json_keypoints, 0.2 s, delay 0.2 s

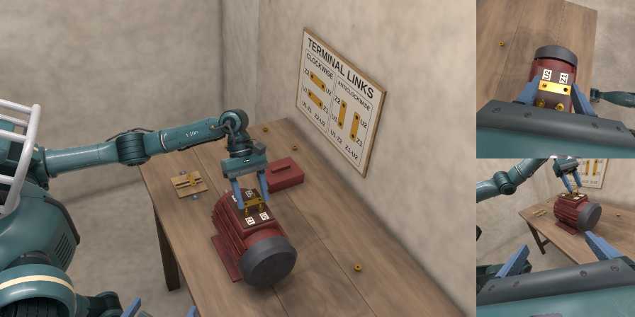R 297 -290 229, 57 75 -34, 81 -58 7, 110. L 597 -78 224, -1 -60 -80, -100 0 0, 59. Base. Camera 225 -825 1074, 31 70 -65, 92 -40 0
{"right": {"points": [229.2, -380.7, 270.0, 244.3, -252.9, 224.4, 349.9, -328.1, 234.0]}, "left": {"points": [597.4, -6.3, 320.1, 557.4, -77.6, 223.9, 636.2, -78.0, 223.7]}, "base": [0.0, 0.0, 0.000]}

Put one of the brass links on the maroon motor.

{"left": {"points": [597.2, -9.8, 311.6, 562.2, -81.1, 215.3, 631.1, -81.5, 215.2]}, "base": [-0.3, 0.2, 0.000]}
